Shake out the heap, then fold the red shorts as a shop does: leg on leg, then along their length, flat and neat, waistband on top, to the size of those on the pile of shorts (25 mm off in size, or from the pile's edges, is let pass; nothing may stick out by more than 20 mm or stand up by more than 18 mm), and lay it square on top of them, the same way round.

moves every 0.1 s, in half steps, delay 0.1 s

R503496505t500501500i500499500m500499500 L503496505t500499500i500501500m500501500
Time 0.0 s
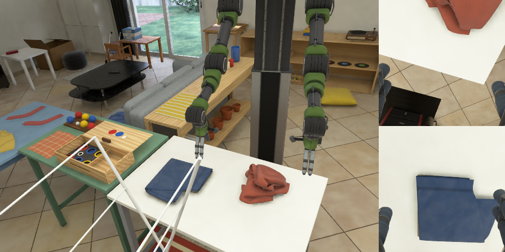C531 R499711542500600500467500406126t500425646i512574647m488574647e523625602 L613711502500600500533500594126t500575645i512426647m488426647e632624563

R503498505500496500500 L503498505500504500500
R504498505500488500500 L503498505500512500500
R504500505500480500500t500503501i500498501m500498501 L503500505500520500500t500497501i500502501m500502501
R506502504500474500500t500507503i500495502m500495502 L501500506500526500500t500492503i500506502m500506502
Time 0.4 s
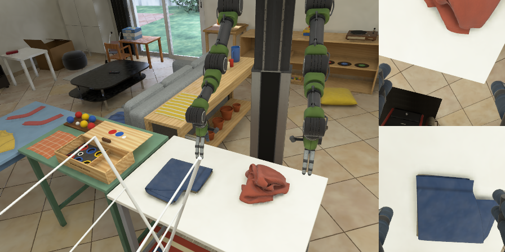C531 R499711542500600500471500404126t500427646i512572647m488572647e523624601 L613711502500600500538500593126t500574646i512427647m488427647e631623562

R507502506500470500500t500503501i500498501m500498501 L503502507500530500500t500496501i500503501m500503501
R507502506498468501500t500510503i500493502m500493502 L503502507500532500500t500491503i500508502m500508502
R509502505498466501500t500498499i500501499m500501499 L504502509498534501500t500500499i500501500m500501500
R510502507500466500500t500509502i500493502m500493502 L502502508498534501500t500490502i500508502m500508502
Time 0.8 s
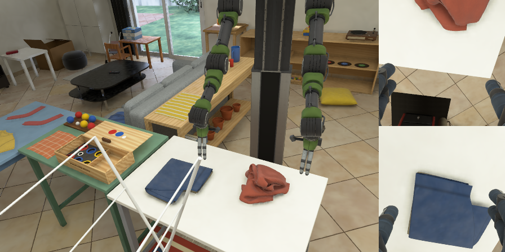C531 R500712542500600500487500401116t500434648i512567649m488567649e525626602 L613712502500600500552500585115t500566648i512434649m488434649e630624563

R511502504500464500500t500496497i500502498m500502498 L502502510498536501500t500502499i500499499m500499499
R511502504500462500500t500504501i500497501m500497501 L502502510500538500500t500490502i500508501m500508501
R511500504500460500500t500512502i500491502m500491502 L503500507499538498500t500505498i500495498m500495498
R511500504500460500500t500500499i500501499m500501499 L503500507499540498500t500494501i500503501m500503501
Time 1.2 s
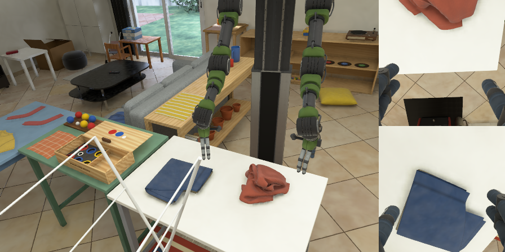C531 R501712542500600500507500400109t500438649i512564649m488564649e528627602 L613713503500600500568500573106t500561649i512438649m488438649e630628567

R511500506500460500500t500505500i500496500m500496500 L503498507499542498500t500507497i500496498m500496498
R512498503498458501500t500492496i500505497m500505497 L502498510500542500500t500497500i500504500m500504500
R515498504498456501500t500499499i500501499m500501499 L503500512500544500500t500505497i500498498m500498498
R515498504500456500500t500510501i500493501m500493501 L503498512500544500500t500495500i500503500m500503500
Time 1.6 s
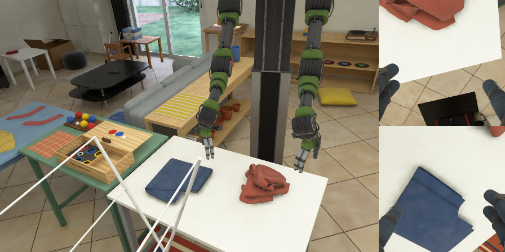C531 R503713542500600500526500403109t500438647i512563648m488563648e530630604 L613713503500600500581500559108t500563647i512437648m488437648e630631570

R517500503501456502500t500499499i500501499m500501499 L503500512500544500500t500486501i500510501m500510501
R519498502501454502500t500505500i500496500m500496500 L503498512500546500500t500498500i500502500m500502500
R519500502500454500500t500493498i500503498m500503498 L504500514500546500500t500495500i500505500m500505500
R521498503500452500500t500502500i500499500m500499500 L503500516500548500500t500508498i500495498m500495498
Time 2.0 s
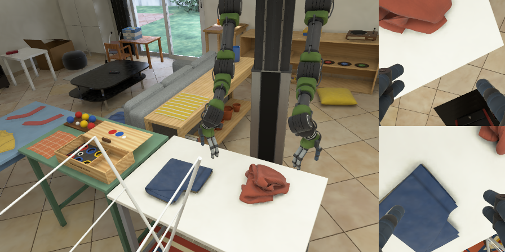C531 R505713542500600500551500414102t500441647i512561648m488561648e535636609 L614713504500600500594500535098t500557647i512442648m488442648e630637576

R521500503500452500500t500496499i500503499m500503499 L503498516499548498500
R521498503498452501500i500501499m500501499 L503498516497548499500i500496499m500496499
R521500503498452501500t500499500i500500499m500500499 L504498518500548500500t500502499
R523498502498452501500t500508501i500494501m500494501 L504500518500548500500
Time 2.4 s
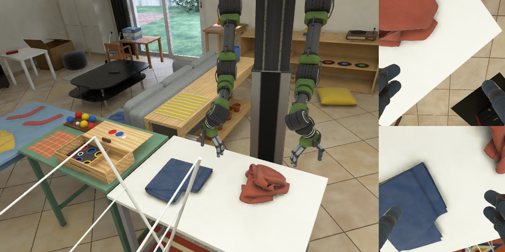C531 R508713542500600500569500428107t500438646i512562647m488562647e538639612 L614713506500600500599500513106t500562646i512439647m488439647e631642581

R523500502500452500500t500503500i500497500m500497500 L504498518500548500500t500498500i500502500m500502500
R523498502500452500500t500511500i500490501m500490501 L504500518500548500500t500490501i500508501m500508501
R523498502500452500500t500499499i500499500m500499500 L504498518498548501500t500496501i500503501m500503501
R523498502500452500500t500497499 L503498516498548501500t500488501i500509501m500509501
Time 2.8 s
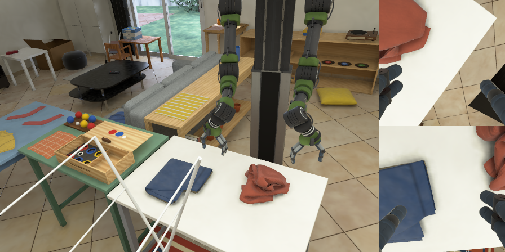C531 R512713542500600500587500451091t500447647i512555647m488555647e542644618 L615713509500600501599500484096t500556646i512443647m488443647e634648590

R523498502500452500500i500503499m500503499 L504498518498548501500t500503499i500499499m500499499
R523500502500452500500t500498499 L504498518500548500500t500503499i500497499m500497499
R521498503498452501500t500502500i500500499m500500499 L504500518499548498500i500497499m500497499
R521500503498452501500t500508501i500495501m500495501 L503498516499548498500t500501500
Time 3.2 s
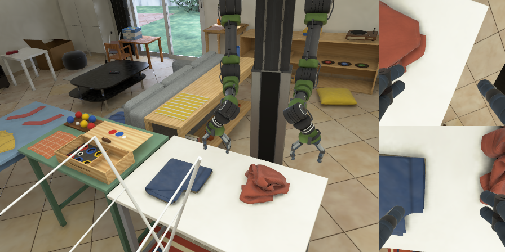C531 R515713542500600500596500471098t500442646i512557647m488557647e544647621 L615713511500600500593501462097t500557646i512443647m488443647e636651595

R521498503498454501500t500503500i500497500m500497500 L503500516500546500500t500498500i500502500m500502500
R521498503500454500500t500499500i500499500m500499500 L503498516500546500500t500491501i500506501m500506501
R521498501500454500500t500497499i500500499m500500499 L503498516498546501500t500497500i500503500m500503500
R521498501500456500500t500499500 L504498518498544501500t500489500i500509500m500509500
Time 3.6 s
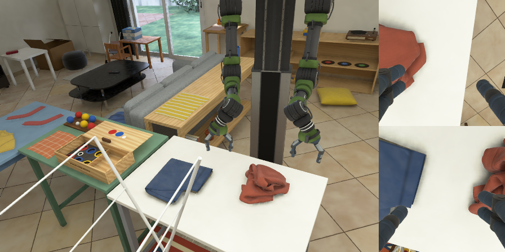C531 R519713542500600500600500499093t500445646i512555647m488555647e546651628 L616713514500600500578500438088t500552646i512447647m488447647e639655603

R521498501500456500500t500503500i500498500m500498500 L504498518498544501500t500500499i500500499m500500499
R521500503500458500500t500501500 L504498518500542500500t500503499i500499499m500499499
R521500501498458501500t500502500i500497500m500497500 L504500518500542500500
R521500501498460501500t500507500i500493500m500493500 L503498516500540500500t500502500i500501500m500501500
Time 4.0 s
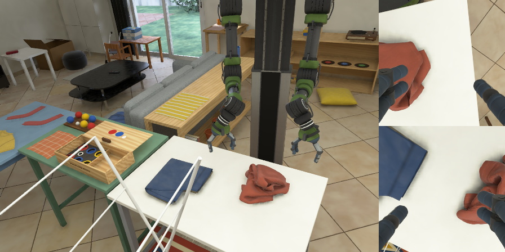C531 R522713542500600500598500522090t500446646i512553646m488553646e547653632 L616713516500600500562500421088t500553645i512448646m488448646e642657608

R519498502500460500500t500503500i500497500m500497500 L503500516500540500500i500501500m500501500
R519498502500462500500t500500499 L503498516498538501500t500499500i500502500m500502500
R517498503500464500500t500498500i500501500m500501500 L503500516500536500500t500497500i500503500m500503500
R517498503499464498500t500501500i500499500m500499500 L503498516498534501500t500499500i500502500m500502500
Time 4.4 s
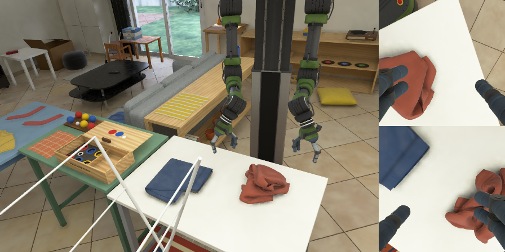C531 R525713542500600500592500540083t500449645i512549646m488549646e548654634 L616713518500600500546500411086t500552645i512449646m488449646e644658612

R517498503499466498500t500501500i500499500m500499500 L503498516500534500500t500497500i500503500m500503500
R517498503500468500500 L502498514500532500500t500499500i500502500m500502500
R515500504500470500500t500503500i500498500m500498500 L501498513500530500500t500497500i500503500m500503500
R514498502498472501500t500501500i500499500m500499500 L503498512500528500500t500499500i500501500m500501500
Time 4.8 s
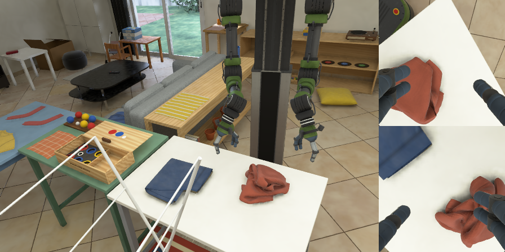C531 R527713542500600501583500556082t500450645i512549646m488549646e548655638 L617713520500600500530500405081t500550645i512452646m488452646e646659616

R512498503498478501500 L502498510500522500500
Li500499500m500499500
hold
R501500502
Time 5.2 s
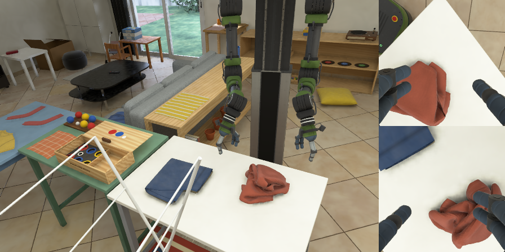C531 R529713542500600500576500565080t500451645i512548646m488548646e549656640 L617713521500600500519500402080t500549645i512452646m488452646e648660618

hold
hold
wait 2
L500498504
R500496504 L501498506
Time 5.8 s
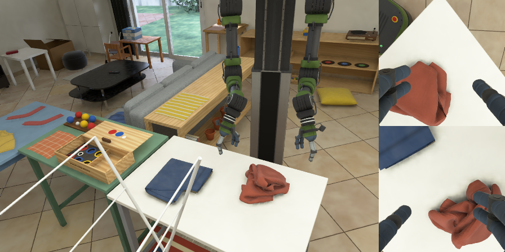C531 R529713542500600500576500565080t500451645i512548646m488548646e549656640 L617713521500600500519500402080t500549645i512452646m488452646e648660618

hold
hold
R502498504
hold
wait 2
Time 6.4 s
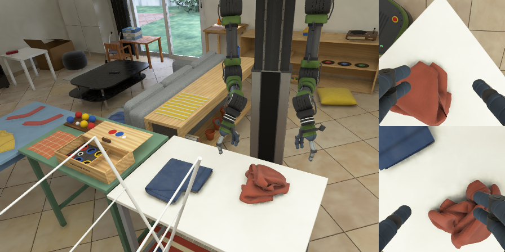C531 R529713542500600500576500565080t500451645i512548646m488548646e549656640 L617713522500600500519500402080t500549645i512452646m488452646e648660618

R505500497500496500500t500501500i500499500m500499500
R512500492500492500500t500507500i500494500m500494500
R519502484499486498500t500504500i500496500m500496500
R524502480499482498500t500505500i500495500m500495500
R528502476500478500500t500504500i500495500m500495500
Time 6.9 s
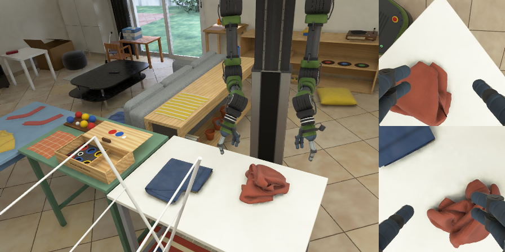C531 R531713541500600500573500568072t500455645i512544646m488544646e549656639 L617713522500600500519500402080t500549645i512452646m488452646e648660618

R533502471500476500500t500507500i500495500m500495500
R537504470500474500500t500503500i500497500m500497500
R538504467500474500500t500505500i500495500m500495500
R540506468500472500500t500505500i500495500m500495500
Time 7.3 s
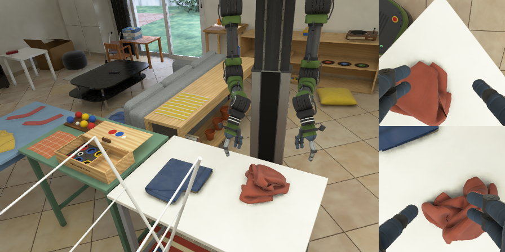C531 R535714536500600500565500576062t500461645i512540646m488540646e550655636 L617713522500600500519500402080t500549645i512452646m488452646e648660618

R539504466500472500500t500505500i500495500m500495500
R538504467499472498500t500505500i500495500m500495500
R536504468499474498500t500505500i500495500m500495500
R535502471499476498500t500505500i500495500m500495500
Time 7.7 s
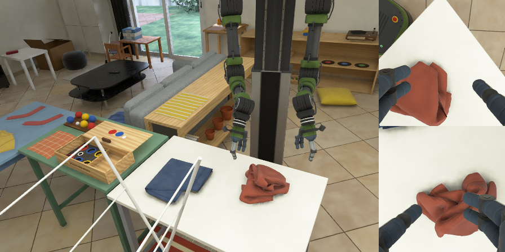C531 R541715531500600501553500585051t500466645i512534646m488534646e551653632 L617713522500600500519500402080t500549645i512452646m488452646e648660618

R532502474500478500500t500505500i500495500m500495500
R527502478500480500500t500505500i500495500m500495500
R522502481500484500500t500504500i500495500m500495500
Ri500498500m500498500
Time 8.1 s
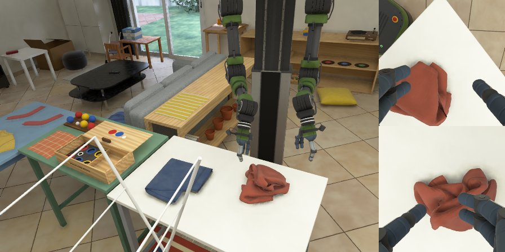C531 R546716526500600501541499591038t500473646i512528647m488528647e552651628 L617713522500600500519500402080t500549645i512452646m488452646e648660618

Rt500510497i500493498m500493498
Rt500501500i500498500m500498500
R501498502t500506498i500495499m500495499
Rt500496501i500501501m500501501
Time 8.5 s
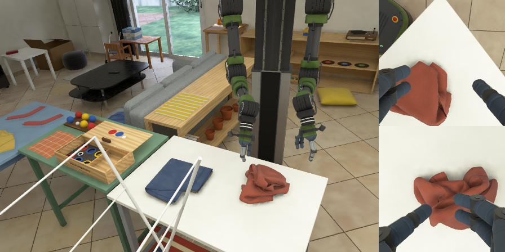C531 R548716525500600501538499592028t500478644i512523646m488523646e552650627 L617713522500600500519500402080t500549645i512452646m488452646e648660618

hold
hold
R501506502e499506498 L499506503e499506498
R499518503e499518498 L499518503e499520498
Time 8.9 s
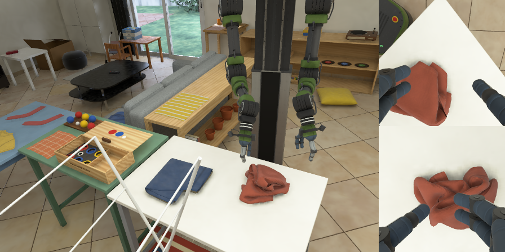C531 R548716525500600501538499592031t500475645i512524646m488524646e552650627 L617713522500600500519500402080t500549645i512452646m488452646e648660618

R499534503e499536498 L499534503e499536498
R499550503e499548498 L501550502e499550498
R501566502e499556498 L501566502e499556498
R501568502e499558498 L501568502e499560498
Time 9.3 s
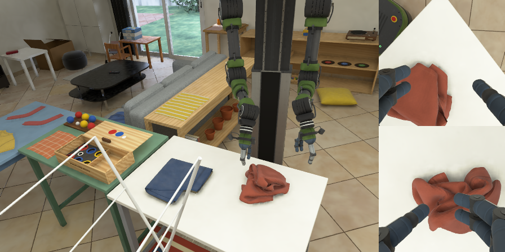C531 R548722525500600501538499592031t500475645i512524647m488524647e552655627 L617719522500600500519500402080t500549645i512452646m488452646e648664618

R501568502e499558498 L501568502e499560498
R499562503e499558498 L499562503e499560498
R499558503e499558498 L499558503e499560498
R499560503e499558498 L499558503e499560498
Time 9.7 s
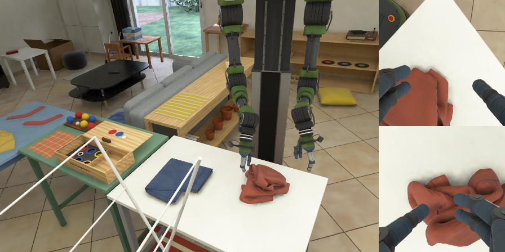C531 R548733525500600501538499592031t500475645i512524647m488524647e552666627 L617731522500600500519500402080t500549645i512452646m488452646e648676619

R499558503e499560498 L499556503e499560498
R501560502e499560498 L501560502e499560498
R501558502e499560498 L500560500e499560498
R501558502e499560498 L500558500e499560498
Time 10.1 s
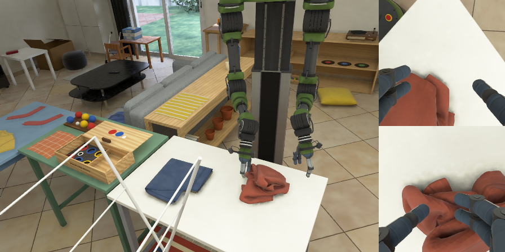C531 R548743525500600501538499592031t500475645i512524647m488524647e552676627 L617740522500600500519500402080t500549645i512452646m488452646e648685619

R499552503e499560498 L500552500e499560498
R499542503e500558500 L499542503e499556498
R499526503e500540500 L499526503e499540498
hold
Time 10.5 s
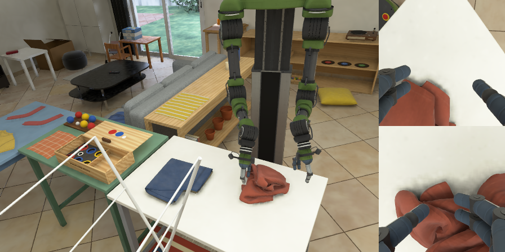C531 R548750525500600501538499592031t500475645i512524647m488524647e552685627 L617747521500600500519500402080t500549645i512452646m488452646e648694618

hold
hold
hold
R501514502
R499528503498498501500
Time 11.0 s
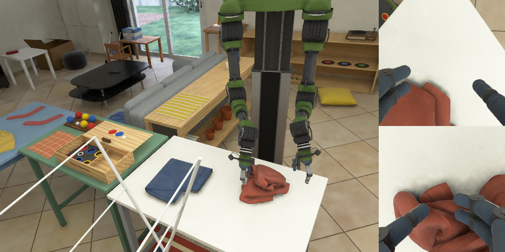C531 R548751525500600501538499592031t500475645i512524647m488524647e552685627 L617748522500600500519500402080t500549645i512452646m488452646e648695618

R499542503
R497550504
R497552504
R499546503
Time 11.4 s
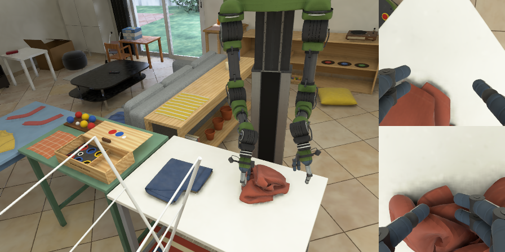C531 R548756525500600500538500593032t500475645i512524647m488524647e552685626 L617748522500600500519500402080t500549645i512452646m488452646e648695618

R499532503
R499518503
hold
hold
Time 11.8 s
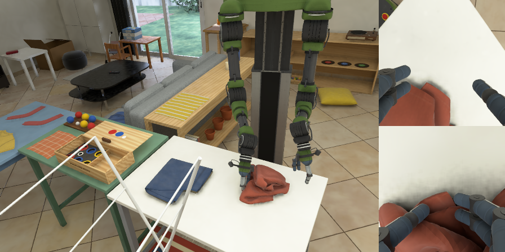C531 R547762525500600500538500593032t500475645i512524647m488524647e552685625 L617748522500600500519500402080t500549645i512452646m488452646e648695618

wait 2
R501500502
R501504502
R501508502
R499510503
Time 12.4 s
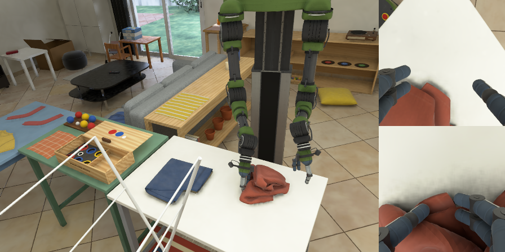C531 R547763525500600500538500593032t500475645i512524647m488524647e552684625 L617748522500600500519500402080t500549645i512452646m488452646e648695618

R499510503
R499512503
R499512503
R499498503
